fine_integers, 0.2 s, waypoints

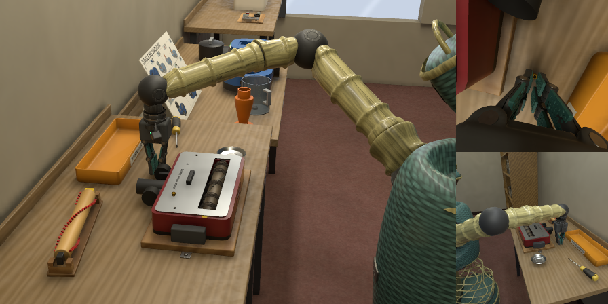R 783 -362 -21, 0 1 -100, 100 -2 0, 10. Camera 432 1051 744, 9 -89 -44, -99 -11 2
78255,-36236,-2069,-22414,-21863,-61,984

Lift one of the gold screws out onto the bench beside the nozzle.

78286,-36290,-2118,-22412,-21872,-39,873
